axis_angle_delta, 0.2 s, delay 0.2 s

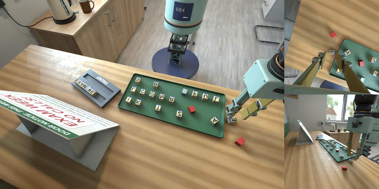R 822 350 66, 0 -1 -100, 25 -97 1, 44. Camera 1179 107 592, -51 -23 -83, -33 94 -5

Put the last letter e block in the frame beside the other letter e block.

position: 0.0 -0.1 -0.2; rotation: 0.97 -0.13 0.21 0.4
